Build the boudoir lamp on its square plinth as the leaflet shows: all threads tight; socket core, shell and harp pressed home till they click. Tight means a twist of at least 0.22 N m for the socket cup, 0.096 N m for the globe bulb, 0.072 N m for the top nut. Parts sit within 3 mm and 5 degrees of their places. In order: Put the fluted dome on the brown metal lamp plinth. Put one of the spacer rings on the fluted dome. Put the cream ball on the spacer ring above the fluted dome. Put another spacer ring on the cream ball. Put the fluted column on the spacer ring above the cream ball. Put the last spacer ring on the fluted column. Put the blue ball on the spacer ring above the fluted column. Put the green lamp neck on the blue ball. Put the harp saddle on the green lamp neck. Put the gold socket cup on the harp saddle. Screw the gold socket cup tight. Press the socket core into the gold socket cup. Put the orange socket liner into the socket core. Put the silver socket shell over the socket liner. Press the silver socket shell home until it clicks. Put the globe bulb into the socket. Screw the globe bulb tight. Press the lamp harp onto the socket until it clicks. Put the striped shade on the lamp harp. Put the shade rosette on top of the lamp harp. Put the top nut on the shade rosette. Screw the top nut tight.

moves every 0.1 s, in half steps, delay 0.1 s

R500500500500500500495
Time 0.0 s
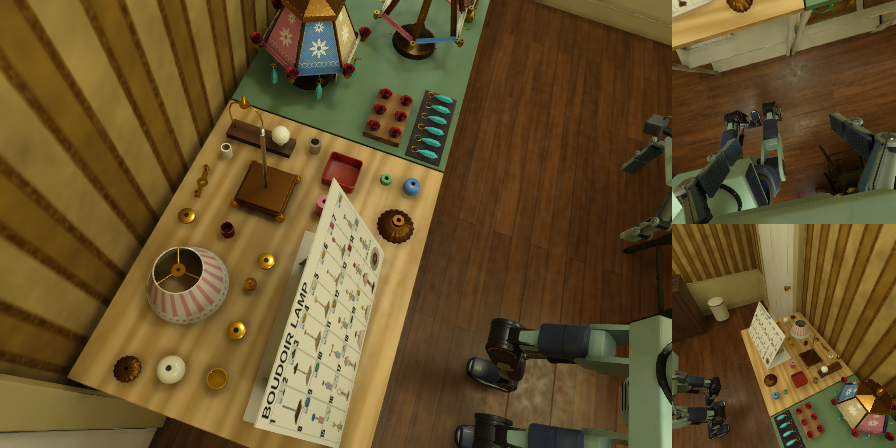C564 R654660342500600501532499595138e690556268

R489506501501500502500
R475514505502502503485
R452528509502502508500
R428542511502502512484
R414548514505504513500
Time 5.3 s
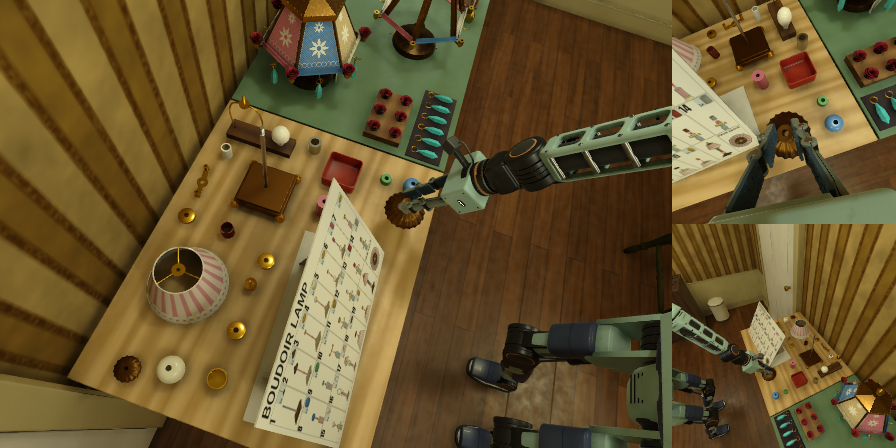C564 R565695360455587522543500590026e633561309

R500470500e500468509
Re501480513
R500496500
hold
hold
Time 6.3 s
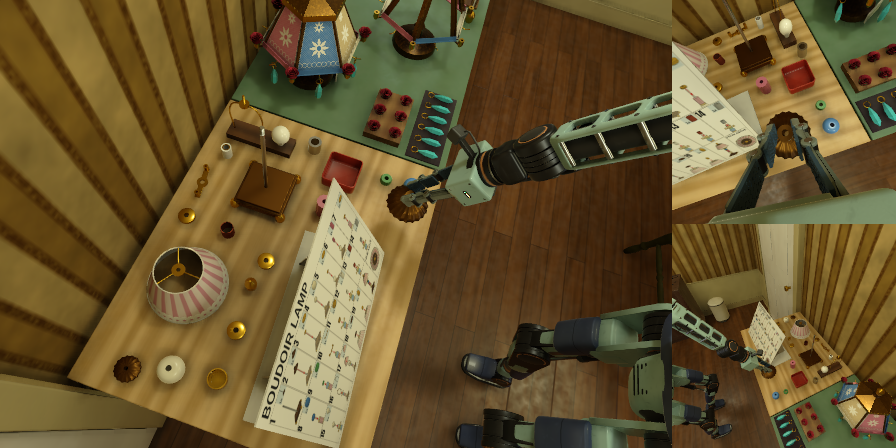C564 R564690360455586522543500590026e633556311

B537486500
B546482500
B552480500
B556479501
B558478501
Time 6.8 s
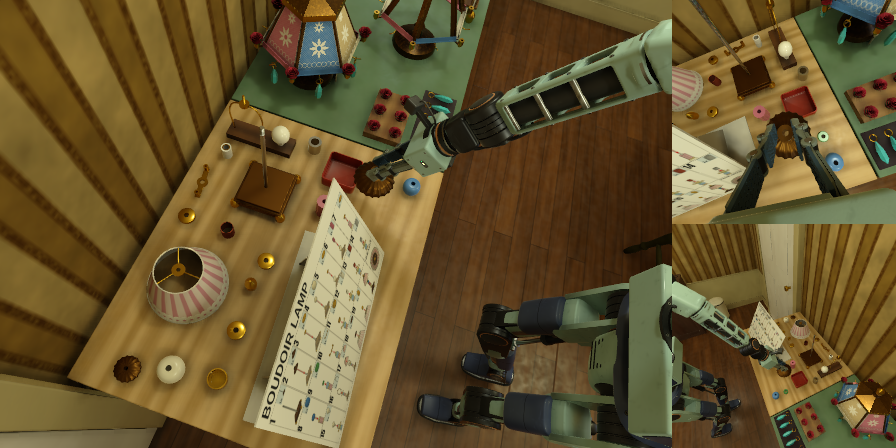C564 R544690376455587522543500590026e615556326

B558478500
B554479500
B547482500
B539485500
B529489500
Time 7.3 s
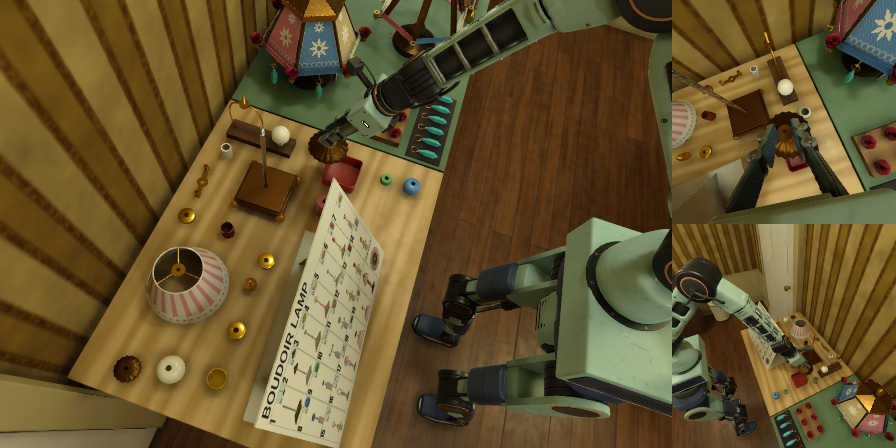C564 R519690396455587522543500590026e590556346

B517493500
B506498500
hold
hold
hold
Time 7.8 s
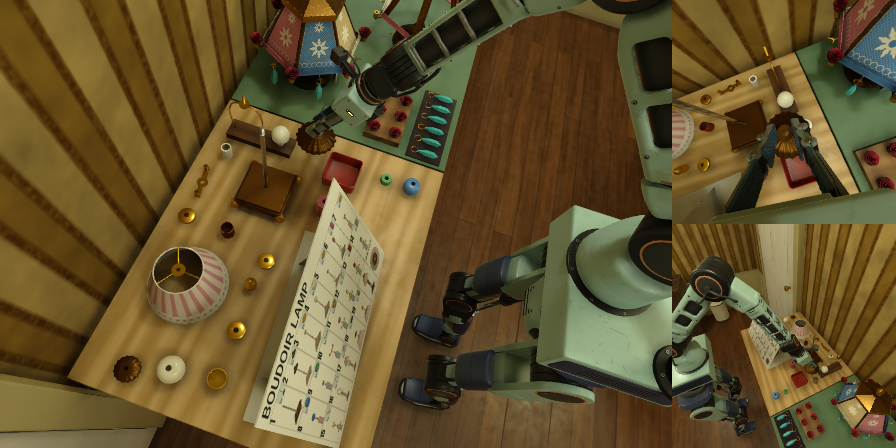C564 R514690400455587522543500590026e583556352

hold
hold
R497482495500496500500
R492464491500492500500
R488440484500488500500
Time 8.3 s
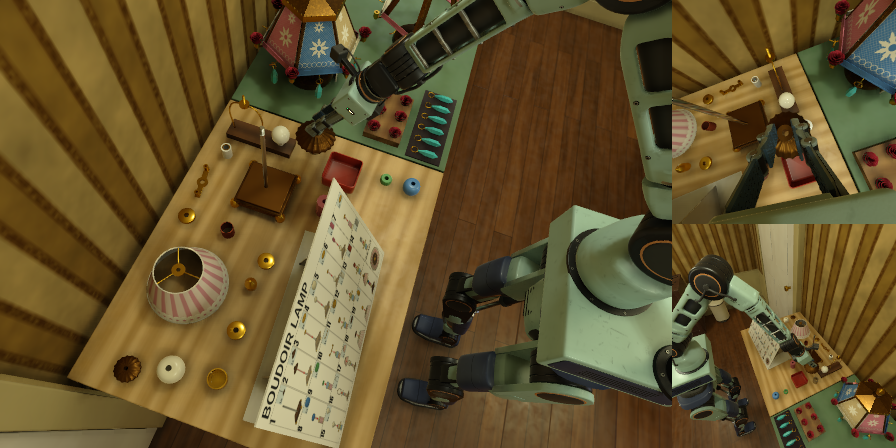C564 R514687400454586521541500591026e583556351

R484422479500486500500
R482408476500482500500
R478406473500480500500
R474404474499480498500
R468408472499480498500
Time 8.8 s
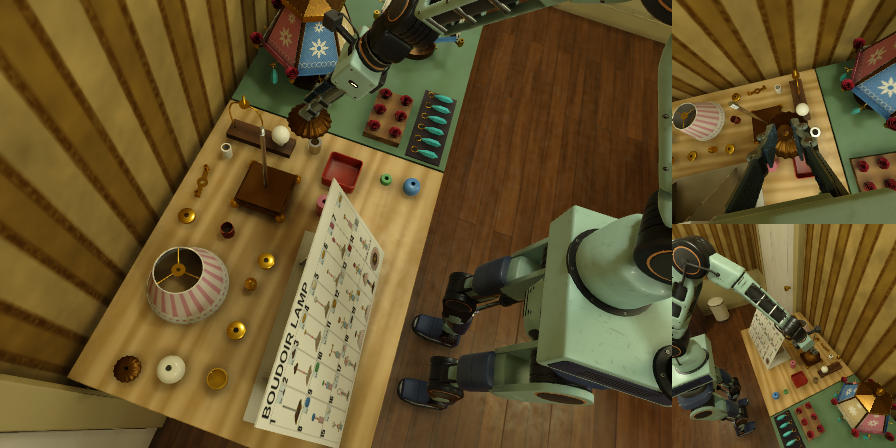C564 R508664394451586513526500597026e584546335

R456418467500478500500
R444430462501478502500
R434450459501478502500
R427466456501480502500
R442484466500486500500e472516491
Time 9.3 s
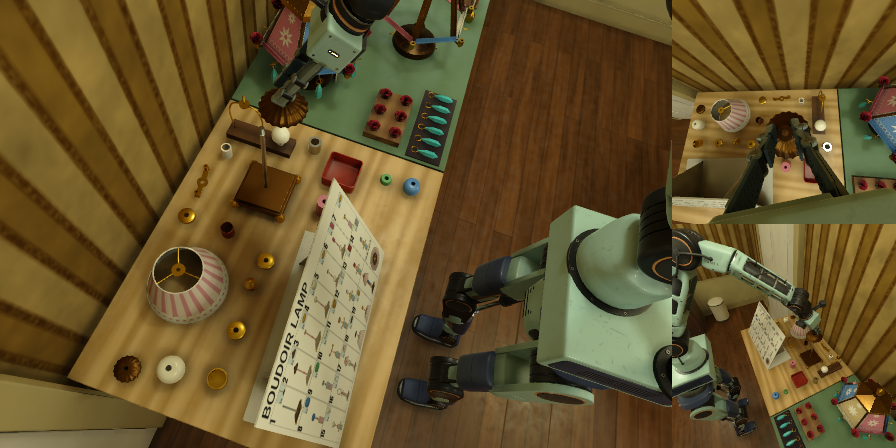C564 R491645382450587502504500600026e583543327

R459492477500490500500e477514492
R480496488
hold
R500498500499500503500
hold
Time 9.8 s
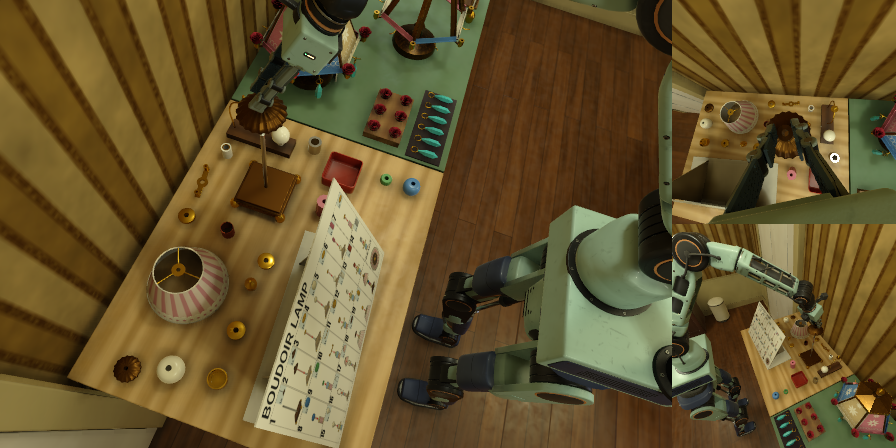C564 R486644379450587500500500600026e580545326

hold
R501516502
R499534503
R497548504
R497548502
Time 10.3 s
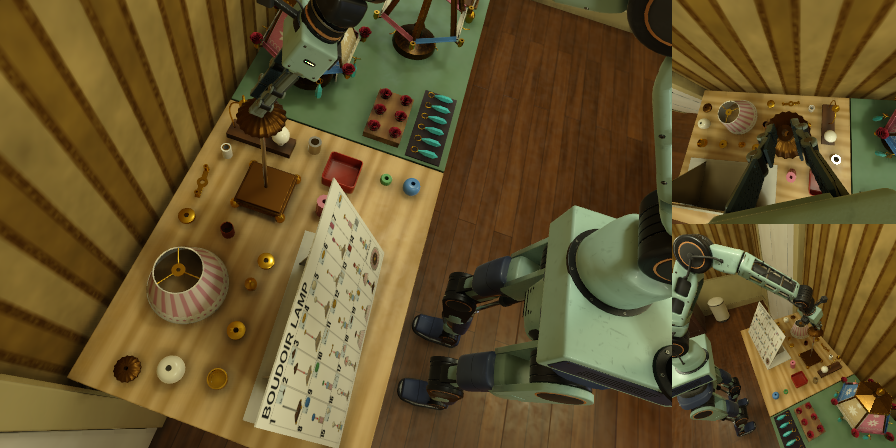C564 R486650380450586500500500600026e579547328

R498544501
R500540500
R501554502
R500572500
R500590500
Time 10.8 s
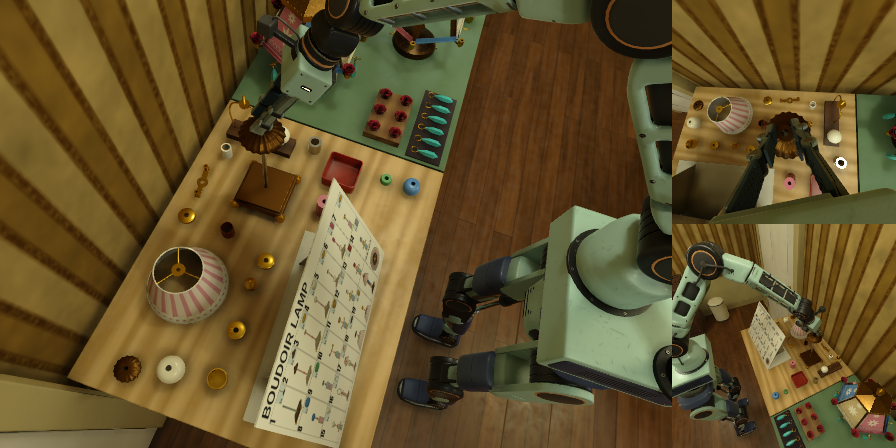C564 R485666380450586500500500600026e574553333

R500598500
R498600501e471550539
R498600501e472554541
R498602501e477560549
R501600502e484562553
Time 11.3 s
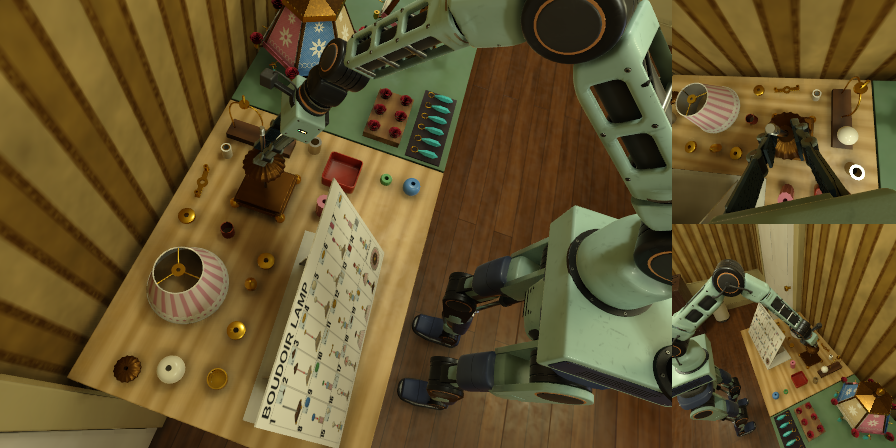C564 R485691380450587500500500600026e568564342

R501582502
R498566501
R499546503
R499528503
R501512502
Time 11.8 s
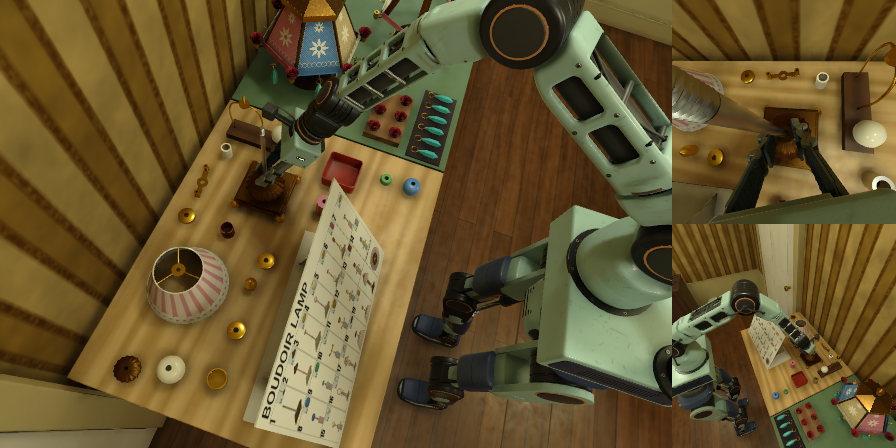C564 R485710380450587500500500600026e565578353

hold
hold
R498498501500500500511
R498498501
hold
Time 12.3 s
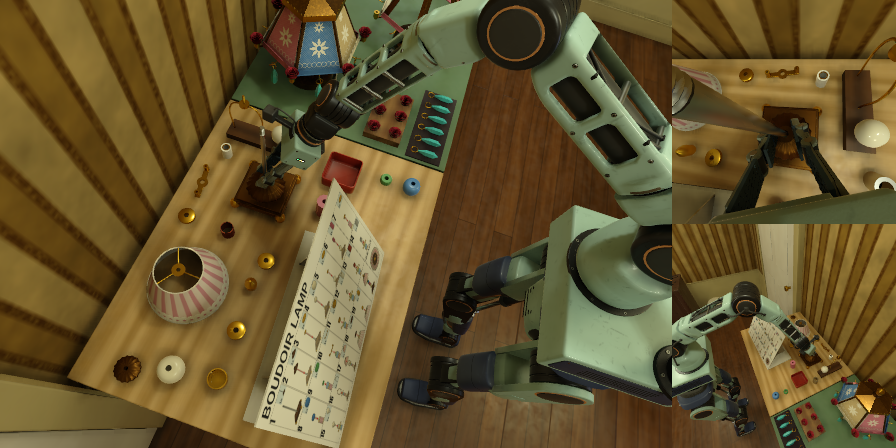C564 R485711380450587500500500600029e565579354

hold
R502498499
R509484500
R520466498501502497500
R540444494500506491500
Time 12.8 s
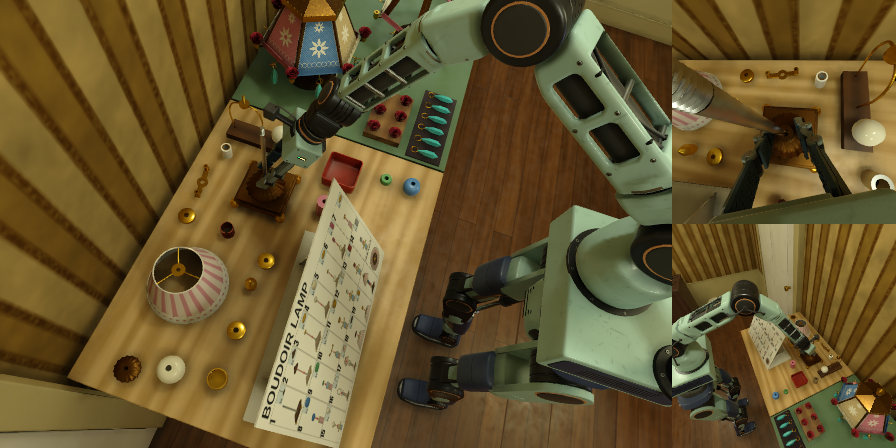C564 R486709380450587500500500600037e566578354

R556430485500508484504
R549420468498512480500
R530416451498514480504
R497426433499514482500
R463442427498516485500e472490373
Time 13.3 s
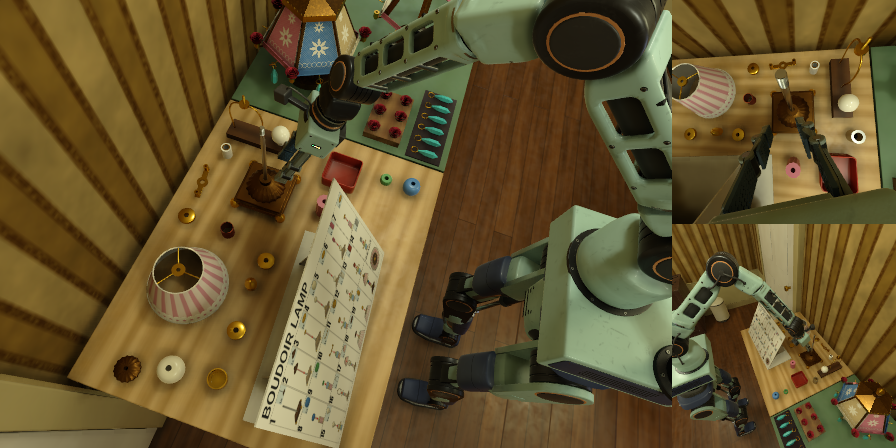C564 R496688372462593504510500599043e567559333

R431472438500514491500
R406498452501512497500
R401524471502510503500
R401542482503508510503
R408556495503508514500
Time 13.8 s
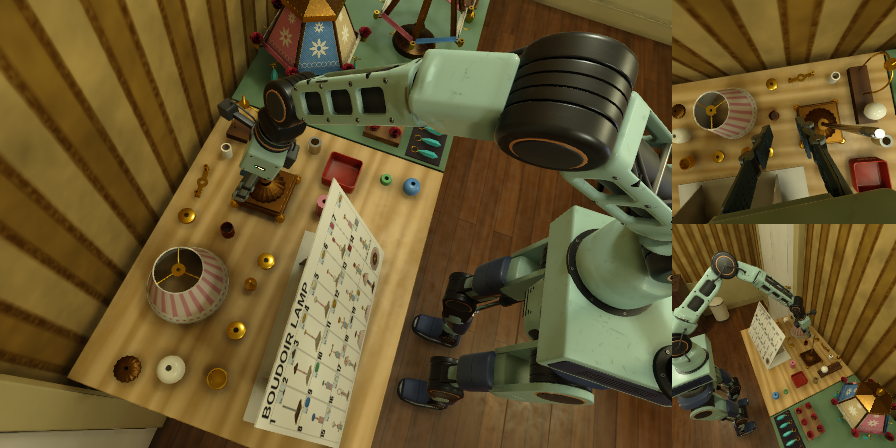C564 R475686359466594508521500598043e557566311

R412568499503508517505
R420574504504508519500
R423580509506508519500
R430580510506506519500
R436580509505506520500
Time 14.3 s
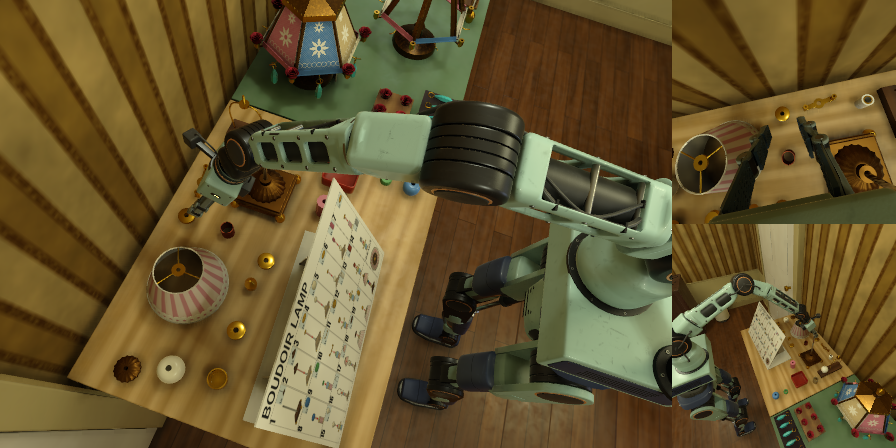C564 R452705359454588514529499596048e546588312

R453562510504504516500
R470542508504504511503
R484520504502502508500
hold
hold
